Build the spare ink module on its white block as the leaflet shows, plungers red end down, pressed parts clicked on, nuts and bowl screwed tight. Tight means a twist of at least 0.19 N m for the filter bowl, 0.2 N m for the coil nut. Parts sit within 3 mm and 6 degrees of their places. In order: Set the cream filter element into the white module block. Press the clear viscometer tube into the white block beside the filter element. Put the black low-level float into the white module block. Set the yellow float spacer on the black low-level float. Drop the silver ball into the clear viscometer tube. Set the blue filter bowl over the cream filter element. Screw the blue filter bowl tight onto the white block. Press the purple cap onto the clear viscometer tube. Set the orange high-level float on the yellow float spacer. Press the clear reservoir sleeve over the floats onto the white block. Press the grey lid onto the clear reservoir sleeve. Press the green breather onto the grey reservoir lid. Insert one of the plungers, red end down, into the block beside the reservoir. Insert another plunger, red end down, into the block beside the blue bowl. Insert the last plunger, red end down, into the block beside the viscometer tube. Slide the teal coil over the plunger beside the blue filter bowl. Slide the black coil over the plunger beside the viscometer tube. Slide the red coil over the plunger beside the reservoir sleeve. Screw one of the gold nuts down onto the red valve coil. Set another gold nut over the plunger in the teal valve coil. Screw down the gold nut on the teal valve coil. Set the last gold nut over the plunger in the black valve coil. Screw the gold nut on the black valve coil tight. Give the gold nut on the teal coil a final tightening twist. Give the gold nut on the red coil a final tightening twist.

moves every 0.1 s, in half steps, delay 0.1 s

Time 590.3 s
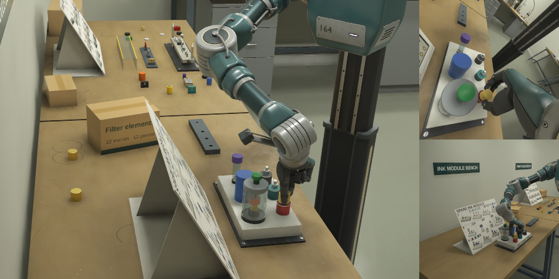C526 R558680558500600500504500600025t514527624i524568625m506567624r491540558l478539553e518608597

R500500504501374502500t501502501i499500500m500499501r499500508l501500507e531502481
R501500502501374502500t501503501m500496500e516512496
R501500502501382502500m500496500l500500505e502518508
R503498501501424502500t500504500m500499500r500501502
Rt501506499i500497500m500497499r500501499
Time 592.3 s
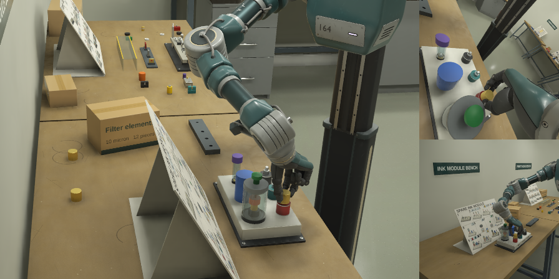C526 R557680559500600500546500589023t515529624i524567625m507567625r490541559l478540553e513610603

R508500498500376500500i500499500e555482450
R503498501501374502500e545490465
R499498503501374502500t500502500i500501500m500498500r500499507l500499506e531502481
R501498502501374502500t500504500m500495500e516512496
R503500501501382502500e504518507
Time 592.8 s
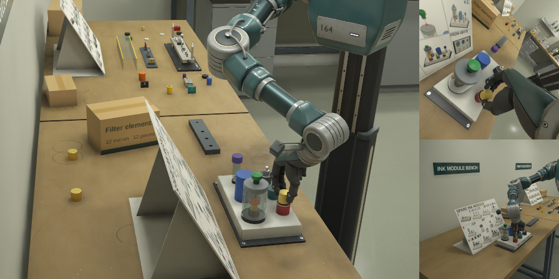C526 R558680558501600500442500581022t515530624i524568625m506566625r490540564l478539558e522609595

R503500501499424503500t500503499i499497500m500499499
R500500500499470503500t501510497i499493499m500496498r500501498l501501498
Rt502517494i499490498m499492496r500500497
Rt501512497i499495499m500494498r500500497l501501497
R500498500500508500500t501513496i499495499r500500497l501500498
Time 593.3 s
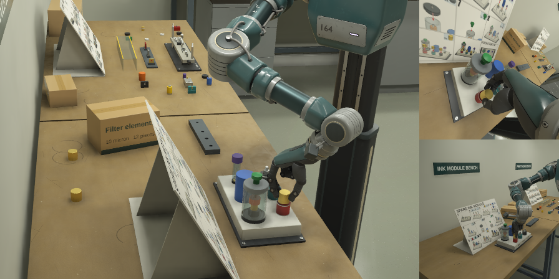C526 R558680558500600500418500557018t515532624i524565625m506565625r490540563l479540557e522610596

R500498500499550498500t502515495i499494498m500493497r500500497l500500498
R500500500500594500500t502517494i499492497m500492496r500500497l500500498
R501500502500620500500r500500497l500500498e501522511
R501500502500624500500i499493498l500501498e482490505
R499500503500624500500r500501497l500501498e460462505
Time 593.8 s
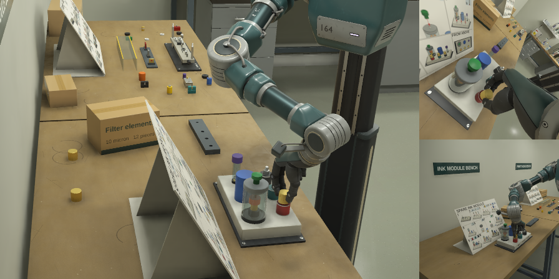C526 R558680558500600500470500595018t514532624i524565625m507565624r490540559l479540554e523614597

R502498504500624500500t502512496i499495499m499494498r500501498l500500499e449474523
R502498504499624498500t501504499i500498500m500498500r500500501l500499500
R502498504499608498500t500499500i500501500m500501500l500499501
R502498504499528498500t500499500
R505500502500438500500t500499500i500502500m500502500
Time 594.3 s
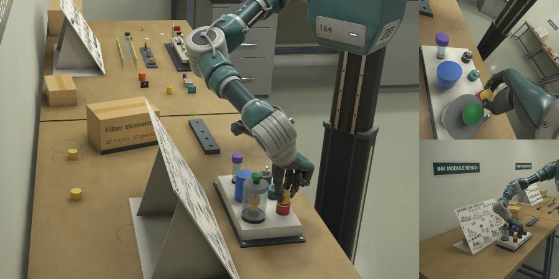C526 R557680558500600500564500577021t514530624i524566625m506566625r491540559l478540553e510611605

R508500498500386500500i500501500
R508500498500376500500i500499500e555482450
R503498501500374500500m500499500e543492466
R502500504501374502500t501502500i499501500r500500507l501499506e531502481
R502500504501374502500t501503500m500496500e518512495
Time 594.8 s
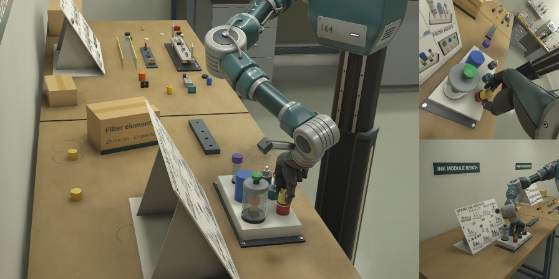C526 R558680558501600500472501596023t514529624i524567625m506567625r490540560l478540554e520608596

R503500501501382502500e504516507
R503498501501424502500t500499500m500501500
R500498500499470503500t500507498i500497500m500498499r500500499l500500499
Rt501514496i500493499m500494498r500500497l500500497
Rt501516495i499492498m500493497l501500497
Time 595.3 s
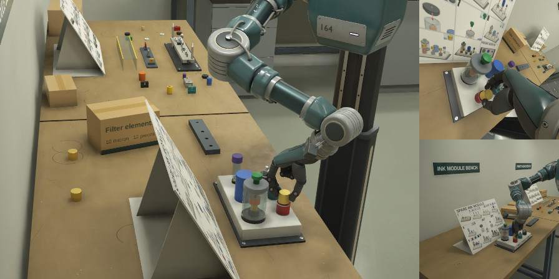C526 R558680558500600500418500557021t515531624i523567625m506566625r491540565l479539559e522610596

R501500502500508500500t501512497i499495499m500493498r500500497
R501500502500550500500t502514496i499494498m500492497r499500497l501501497
R501500502500594500500t502512497i500495499m500493498
R501500502500618500500r500500497e501522511
R499500503500622500500t502514496i499494499r500501497l500500498e480492506
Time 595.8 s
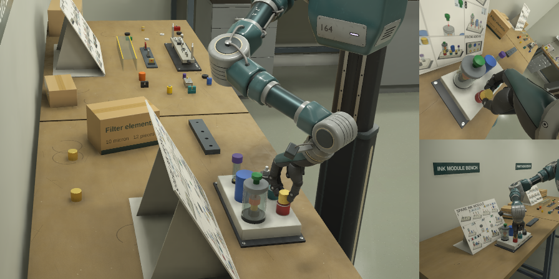C526 R558680558500600500450500587019t515532624i524566625m507565625r490540561l479540554e523613597

R499500503500624500500t502516495m499492497l500500498e460464505
R501500502500624500500t502513496i499495499m499494498r500500498e449474523
R502500504499624498500t500504499i500498500m500498500r500500501l500500501
R502500504499608498500t500499500i500501500m501501500
R502500504499526498500t500499500i500501500m501502500r500500502
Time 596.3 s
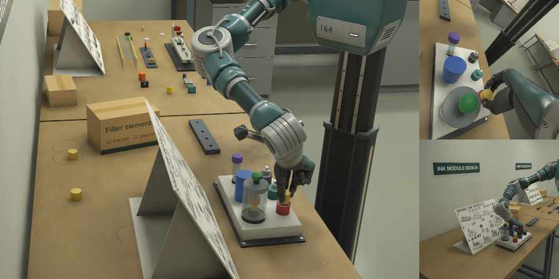C526 R557680558500600500561500580021t514530624i524566625m507565625r490541559l479540553e510611605

R504500503498436501500t501499500i500503500m500502500
R508500498498386501500t501499500i500502500m500501500
R508500498501376502500i500499500e557482449
R503498501501374502500e547492464
R501498502501372502500t500503500m499497500r500500506l500499506e533502480
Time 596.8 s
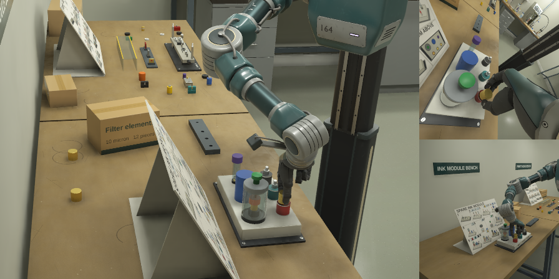C526 R558680558501600500494500600024t515528624i524568625m507567625r490541560l479540554e518608597

R501500502500374500500t500505500i499500500m499495500e518512495
R504500503501382502500i500501500e504516507
R503500501499424503500t500503499i500497499m500499499l500500501
R503500501499470503500t500511496i499493498m500496497r500500498l501501498
R500500500t501517493i499490497m500492496r500500497
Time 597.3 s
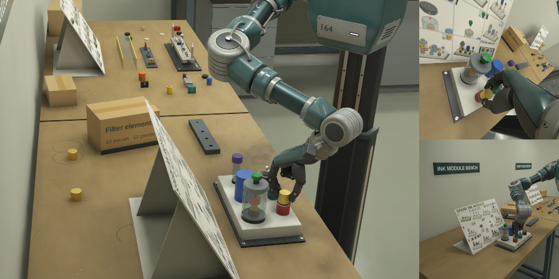C526 R558680559500600500418500557019t516531624i524566625m506565625r490541566l479539559e522610596

Rt500515495i499492499m500493498l501501497
R500498500500500500500t500511497i499494499m500495499r500500497
Rt501513496i499494499m500494498r500500497l500500498
R500498500500526500500t501512496l500500498
R500498500500574500500t501512497m500495498r500500497l500500498
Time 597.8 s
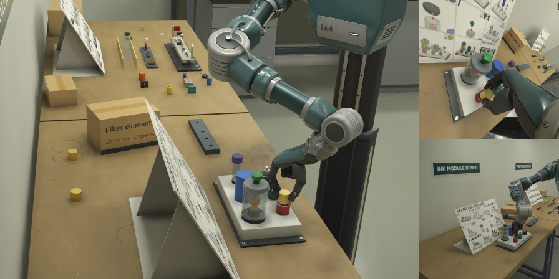C526 R558680558500600500419500558018t515532624i524565625m506564625r490541561l479540556e522610596

R500500500500610500500t502514496m500494497l500501498
R501500502500622500500t503516495i499493498m500493497r499500497l500501498e491510509
R502500504500622500500t503517494i498492497m500492496l500501498e470472503
R501498502500624500500m500492497r500501498l500501498e453460509
R502498504499624498500t501509498i499496499m500496499r500501500l500500499
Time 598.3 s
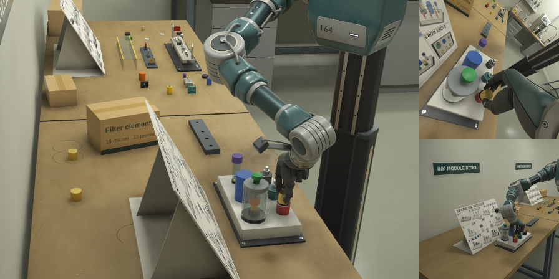C526 R557680558500600500502500600018t514532624i524565625m506564624r490540558l478541552e520612598

R502498504499624498500t499500500i501500500m500500501r500500501l500500501
R502498504499570498500t500499500i501501500m500501500
R504500503500478500500t500499500i500502501m500502500
R506500499498404501500t501499499i500503500m500502499
R508498498501378502500i500501500
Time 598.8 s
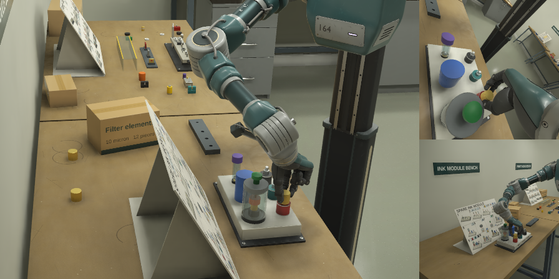C526 R557680559501600500546500589023t514529624i524567625m506566625r490541558l478541553e511611604

R504498500501374502500m500500499e552486457
R501500502501374502500m500499500e539500475
R499500503501374502500t501502501i499500500m500497501r500499508l501498507e524510490
R501500502501374502500e509518504
R503498501501402502500m500496501r500500506e499512507
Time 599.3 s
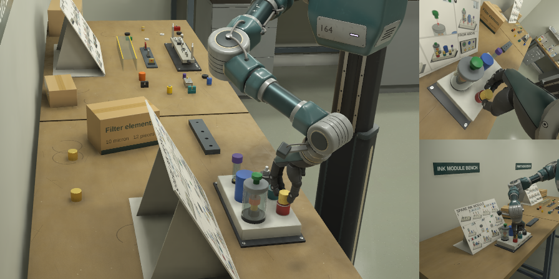C526 R558680558501600500442500581022t515529624i524568625m506566625r490540563l479540557e522609595

R503498501499450503500t500502499i500498500m500499499l500500501
R502500499498486501500t501509497i499494499m500496498r500501498l500500498
Rt501515495i499492498m500493496r500500497
Rt501511497i499494499m500494498r500500497l501500497
R500498500500526500500t501513496i499493498m500493497r500500497
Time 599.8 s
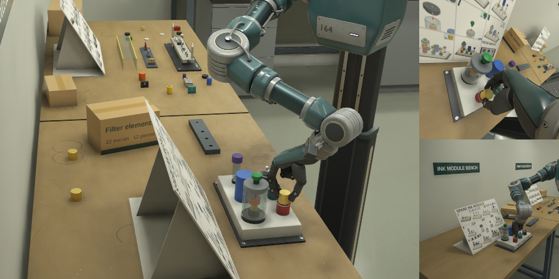C526 R558680558501600500418500557018t515532623i523566625m506565625r490540563l479539557e522610596

R500498500500574500500t502514495m500492497r500500497l501501497
R501500502500610500500t502513496m500493497r500500497e507528510
R501500502500622500500t503514495m500492497r500500497l500500498e493506508
R501500502500622500500t502515495i499492498r500501497l500500498e472472503
R501498502500622500500i499493498l500500498e456464510
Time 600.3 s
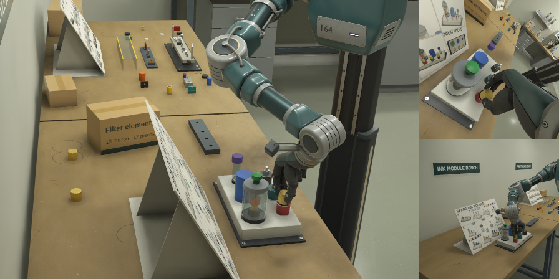C526 R558680558500600500481500598018t515532623i523565625m506564624r490540560l479540554e522614598

R501498502500624500500t501508498i500496499m500496499r500500499l500500499
R502498504499624498500t499500500i499500500m499500500r500499502l500500501
R502498504499572498500t500499500i500501500m500501500
R504500503500478500500t500499500i500502500m500502500
R506500499500404500500i500502500
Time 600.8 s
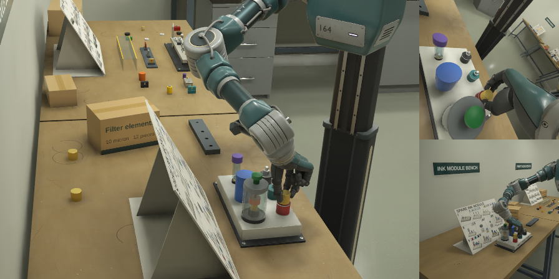C526 R557680559500600500555500584022t514529624i524566625m506566625r490540560l479540554e511612604

R508500498500378500500i499500500
R504500500501374502500i500499500e550484458
R499498503499374503500e537500476
R499498503501374502500t500503500i501501500m500496500r500500506l500499506e524508490
R501498502501374502500e510514502
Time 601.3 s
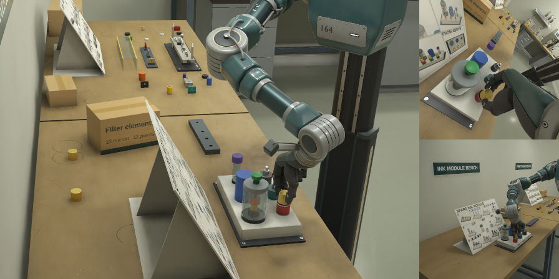C526 R558680558501600499461501592022t515530624i524568625m506567625r490540560l479540554e521609596

R503500501501402502500t499498500m500496500e500510504
R503500501499450503500t500504499i499497500m500498499r500501501l501500500
Rt500512497i499493499m500495498r500500497l501500497
Rt502518495i499490498m500493497
Rm500493497r500500497l501500497
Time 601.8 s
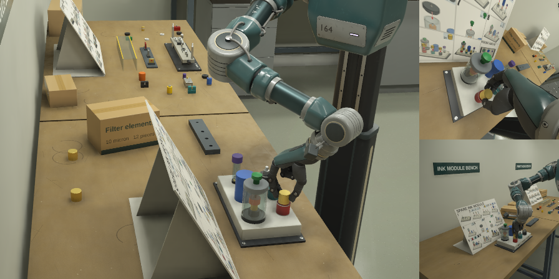C526 R558680559500600500418500557019t515532624i524567625m506564625r491540564l479539558e522610596

R499498498500528500500t502517494i499490497m500491496r500500497l501500497
R499498498500574500500
R499500498500610500500r500500497l500500498
R498500501500624500500t504517495r499500497l500500498e491506509
R498500501500626500500e470470503
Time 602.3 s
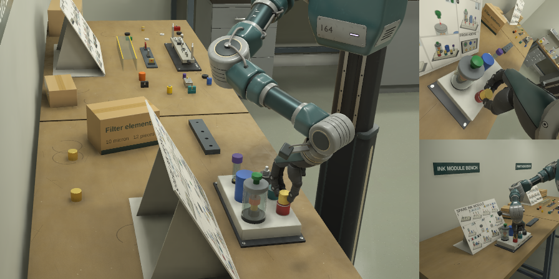C526 R558680558501600500468500595017t513532623i524565625m506563624r491540559l479539554e522614598

R498498501500628500500e452460512
R499498503500628500500t502509498i499496499m500496499r500501500
R499498503500628500500t500500499i500500501m500500501r500500501l500500501
R500498504502576499500t500499500i500501500m500501500
R502500504502482499500t500499500i500502500m500502500
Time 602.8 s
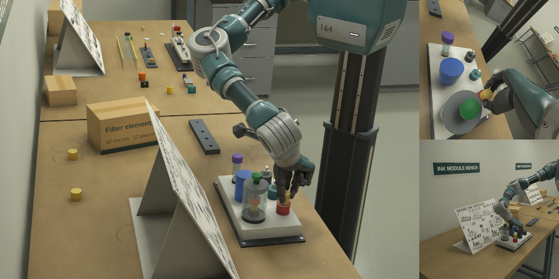C526 R557680558500600500560501580020t513530624i524566625m506564625r490540559l479539553e512611604

R504500500500408500500t501499500i500502499
R508498498500380500500i500501500
R506498499501376502500i500499500e550486458
R503498501501376502500m500500499e539500475
R502500504501378502500t502504500i499501500m501500500r500501507l500500506e524510490
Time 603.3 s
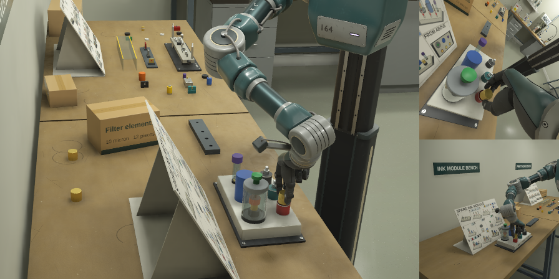C526 R558680558500600500470500595023t513529624i524567625m506566625r490539560l479539554e521609596

R502500504501378502500m501501500e508514502
R503500501501404502500t501500501r500501505e499514507
R503498501500450500500t501505499i500497500m500498500l501500500
R501500502500486500500t501512496i499493499m499493498r500500497l501500497
hold
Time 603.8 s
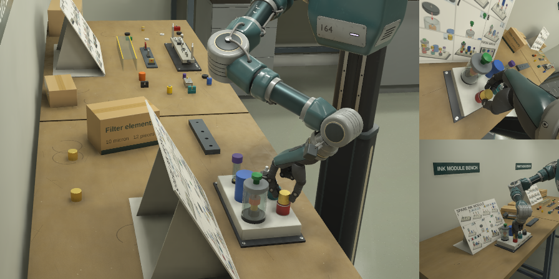C526 R558680558501600500418500557021t515531624i524567625m507567625r490540566l479539559e522611596

Rt501513496i499494499m500493498r500500497
Rr500500497l501501497
hold
Rr500500497
R501500502r500500497l500500498
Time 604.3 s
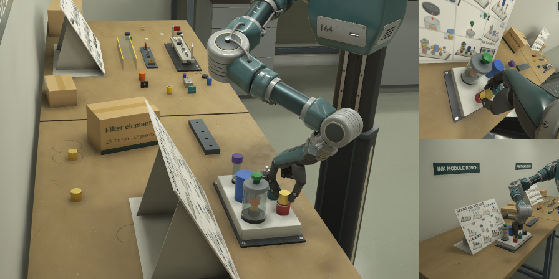C526 R558680558500600500418500557019t516531624i523565625m506565625r490540561l479540555e522611596

hold
Rt500512497r500501497l500500498
hold
R501500502500508500500
R500500500500548500500t500513496r499501499l500501499
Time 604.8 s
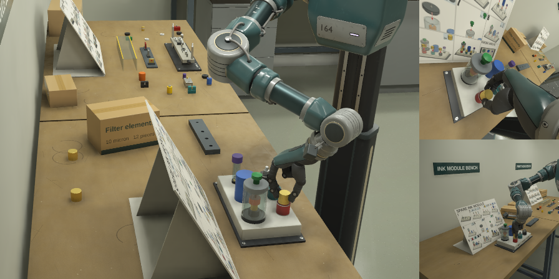C526 R558680558500600500418500558019t516531624i523565625m506565625r491541557l479540552e522611596

R500500500500592500500
R501500502500618500500t501514496r499501499e500518509
R500502504500624500500t502516495i500494498m499492497r500502499l500501500e480488506
R499500503500624500500t503518494i499493498e460460505
R501500502500624500500t502514496i499494499m500494498r500501500e449474523
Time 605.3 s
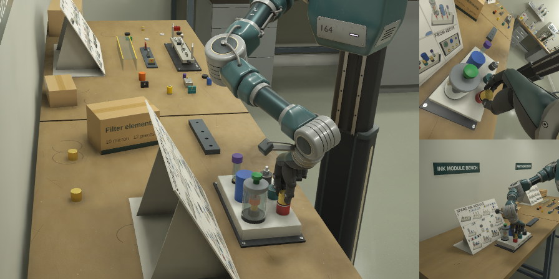C526 R557680558500600500492500600018t514531624i524564625m506564625r490543556l478541551e521613598

R502500504499624498500t501505499i499499500m500498500r500499500
R502500504499608498500t500499500i500501500m501501500l500499500
R502500504499526498500t500498500i500502500m500502500
R503500501498436501500t501498500i500503500m500502500
R508500498498386501500m500502500
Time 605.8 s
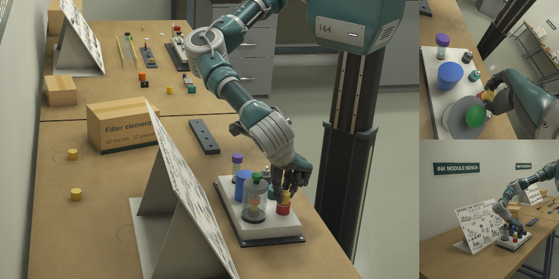C526 R556680559501600500555500584023t513528624i524566625m507567625r490542556l478541551e510612606

R508498498500376500500i500501500e555480450
R503498501501374502500m500501500e545490465
R501498502501374502500t501503500i500498500m500497500r500498510l501498508e531502481
R501500502501374502500t501505500i500495500m500495500e516512496
R504500503500382500500m500495500l501499507e502516508
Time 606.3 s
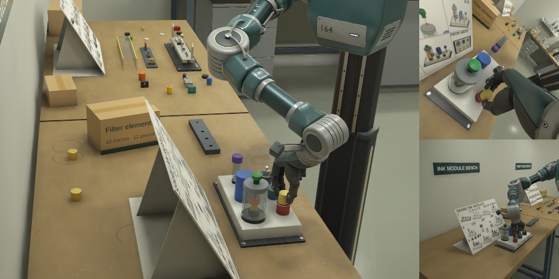C526 R557680558501600500451500587022t514529624i524567625m506567625r490540561l478539555e522609595

R504500503498424501500t500499500i500498500m500500499
R501500502499470503500t500507498i499497499m500497498r500501500l500501500
Rt501515495i499493497m500494497r500500497l500500498
R502498499t502521493i499491497m499491497l501500497
Rr500500497l501500497
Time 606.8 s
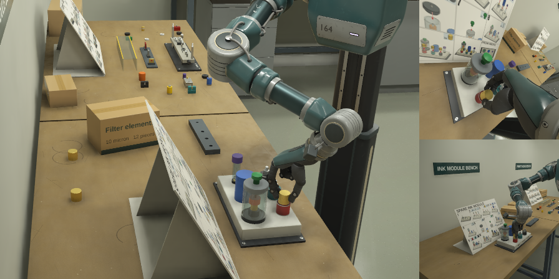C526 R558680558500600500418500557018t515531624i524564625m506564625r490540564l479539558e522610596

Rr500500497
Rr500500497l501500498
R500496500r500500497l500500498
Rr500500497l500500498
hold
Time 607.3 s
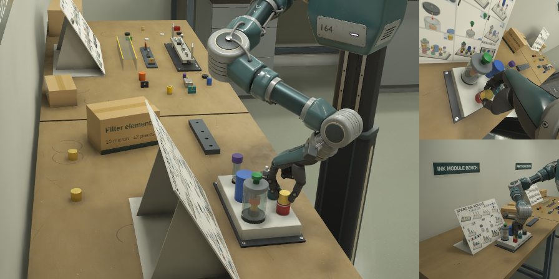C526 R558680558500600500418500557018t515531624i524564625m506564625r490540560l479539554e522610596

Rm500491497r500501498l500501498
hold
R500496500500526500500
R500496500499572498500r499501498l500501499
R501498502499608498500
R501498502500622500500e491508509
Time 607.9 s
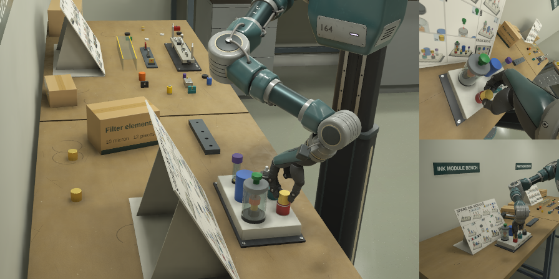C526 R557680558500600500432500574017t514531624i524564625m506564625r490541557l479540552e522612597

R501498502500626500500m500491496r500502499l500501499e471472502
R501498502500626500500e452460512
R501498502499626498500t501509497i499496499m500495498r500501500
R501498502499626498500t500499500i500499500m500500501r500499500l500499501
R501496502499572498500i500501500m500501500
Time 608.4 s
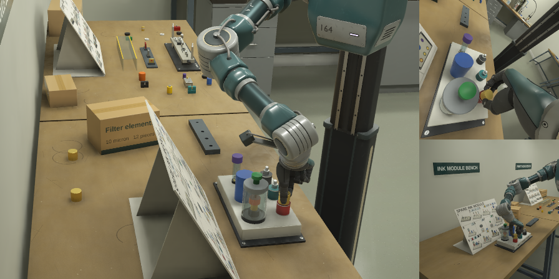C526 R557680558500600500544500590018t514531624i524564625m506564625r490543556l478542551e511611604

R503498501499478498500t500498500i500502500m500501500r500499500
R506500499500406500500t500498500i500503500m500501499
R508500498501380502500t500498500m500501499
R504500500501376502500i500501500e550486458
R502498504500376500500i500499500m500501500e535500477
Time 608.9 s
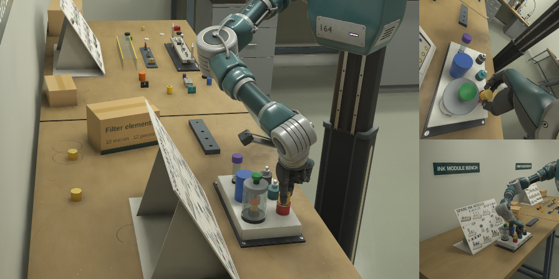C526 R557680558500600500503500600024t514528624i524567625m506567625r490542556l478541552e519608596

R502500504500376500500t501505500i499495500m501496500r500499510l501498508e522510491
R504500503500376500500t501504500m501501500e508516502
R504500503501404502500t501504500i500495500e499514507
R504500503501450502500t500503499i500498499m500498499r500500502
Rt500511497i499495498m500493498r500500498l501501498
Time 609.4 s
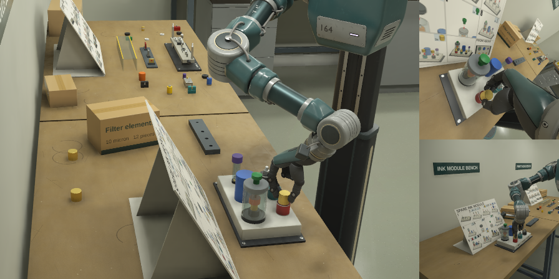C526 R557680558501600500422500562022t515530625i524565626m506568625r490540566l478539559e522610596

R503500501t501518494i498492497m499490497r500500497
Rt501519493r500500497l501500497
Rt500513496i499494498m500495498r500500497l501500497
R501498502500508500500m500495499r500500497
R501498502500550500500t500512497r500500497l500500498
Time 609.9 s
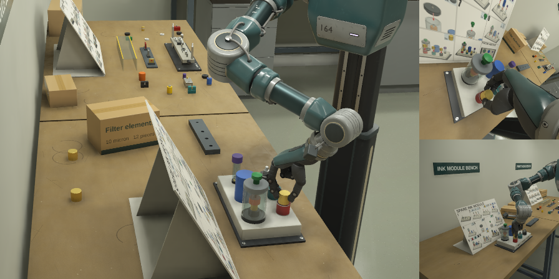C526 R557680558500600500418500557018t515531624i524564625m506565624r490540562l479539556e522610596

R501500502500594500500r500500497l500500498
R501500502500618500500e501520511
R502500504500622500500t501514495i499493498m500493497r500501497l500501498e480488506
R502500504498624501500t501516495i499492498m500492497l500501498e460462505
R502500504497624499500t501513496i499494499m500494498e445474525
